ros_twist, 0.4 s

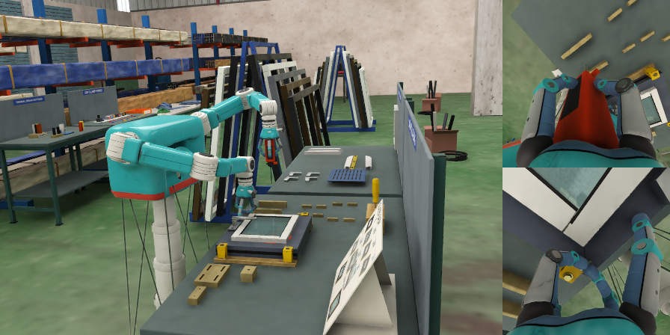R 355 95 65, 0 -5 -100, -100 -7 0, 0, tips 0 -7 110, 81 0 119, 0 6 110, -86 0 117. L 371 345 273, 0 1 -100, 94 34 0, 35, tips 0 23 122, 24 0 122, 0 -25 122, -24 0 122. Base. Camera 1224 -1654 712, -42 88 -22, 91 42 -5

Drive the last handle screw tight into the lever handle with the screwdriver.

right_twist: {linear: {x: -0.001, y: 0.000, z: 0.059}, angular: {x: 0.00, y: 0.00, z: 0.00}}
right_gripper: {position: 0.000}
right_thumb: {thumb_x: 0.000, thumb_y: -0.001, thumb_z: 0.003}
right_index: {index_x: 0.012, index_y: 0.000, index_z: -0.005}
right_middle: {middle_x: 0.000, middle_y: 0.000, middle_z: 0.000}
right_ring: {ring_x: -0.005, ring_y: 0.000, ring_z: -0.004}
left_twist: {linear: {x: 0.000, y: 0.000, z: 0.000}, angular: {x: 0.00, y: 0.00, z: 0.00}}
left_gripper: {position: 0.020}
left_thumb: {thumb_x: 0.000, thumb_y: 0.000, thumb_z: 0.000}
left_index: {index_x: 0.000, index_y: 0.000, index_z: 0.002}
left_middle: {middle_x: 0.000, middle_y: 0.000, middle_z: 0.000}
left_ring: {ring_x: 0.000, ring_y: 0.000, ring_z: 0.000}
cmd_vel: {linear: {x: 0.000, y: 0.000}, angular: {z: 0.000}}
